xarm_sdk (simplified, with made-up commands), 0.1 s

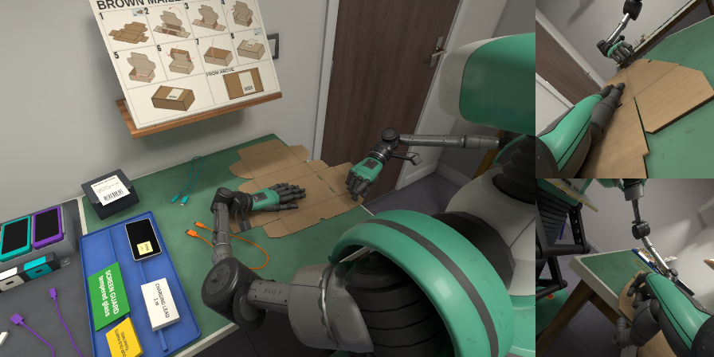R 402 -151 848, -10 38 -92, -24 89 39, 26, tips 16 18 107, 16 75 107, 6 44 74, -10 40 66, -21 39 60. L 520 64 794, -4 -44 -90, 8 89 -44, 31, tips 56 -104 74, 27 -145 95, 5 -155 100, -17 -146 95, -41 -124 83. Base. Camera -32 432 1502, 66 -39 -64, -52 -86 -2
right.set_servo_cartesian([402.2, -151.2, 847.8, 157.1, 0.1, -165.0])
right.set_gripper_position(232)
right.move_thumb(15.9, 18.3, 106.6)
right.move_index(16.3, 75.1, 107.4)
right.move_middle(6.2, 43.9, 73.8)
right.move_ring(-10.0, 39.8, 65.8)
right.move_little(-21.0, 38.6, 59.9)
left.set_servo_cartesian([520.2, 64.0, 793.7, -153.8, -0.2, 174.9])
left.set_gripper_position(272)
left.move_thumb(55.5, -104.1, 73.8)
left.move_index(27.1, -144.8, 95.2)
left.move_middle(4.6, -154.9, 100.1)
left.move_ring(-17.5, -145.9, 95.4)
left.move_little(-40.7, -123.9, 82.7)
base.move(0.0, 0.0, 0.0)

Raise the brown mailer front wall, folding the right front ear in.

right.set_servo_cartesian([403.7, -151.6, 847.2, 157.1, 0.0, -165.0])
right.set_gripper_position(236)
right.move_thumb(16.5, 18.1, 106.7)
right.move_index(16.1, 75.4, 107.2)
right.move_middle(6.3, 43.9, 74.6)
right.move_ring(-10.1, 39.9, 66.0)
right.move_little(-21.0, 38.4, 60.3)
left.set_servo_cartesian([518.7, 66.2, 778.1, -156.1, -0.1, 175.0])
left.set_gripper_position(242)
left.move_thumb(55.7, -102.8, 76.0)
left.move_index(27.2, -140.0, 100.7)
left.move_middle(4.6, -147.9, 108.1)
left.move_ring(-17.5, -141.9, 99.4)
left.move_little(-40.5, -123.6, 84.3)
base.move(-0.1, 0.1, 0.0)
